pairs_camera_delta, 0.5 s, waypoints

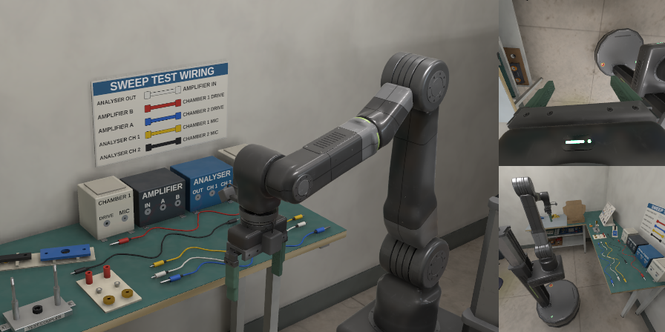R 11 211 1220, -4 92 39, 68 -26 68, 110. Base. Camera 989, 4 -92 -39

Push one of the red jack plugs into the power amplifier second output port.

rotation rx=+0.0 ry=+0.0 rz=+0.0 | base forward=+104 left=+23 turn_left=+0.1
